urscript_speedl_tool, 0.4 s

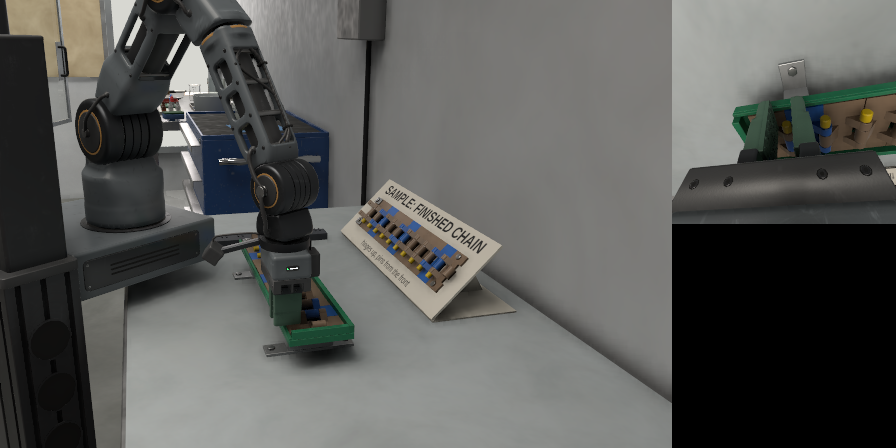R -66 391 835, 0 100 0, -29 0 96, 17. Base. Camera 459, 1 29 96, 100 -2 0

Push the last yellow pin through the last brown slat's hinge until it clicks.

speedl(in_tool([0.001, 0.001, -0.032, 0.00, 0.00, 0.00]), a=5)
rq_move(167)
set_base([-0.001, 0.000, -0.002])
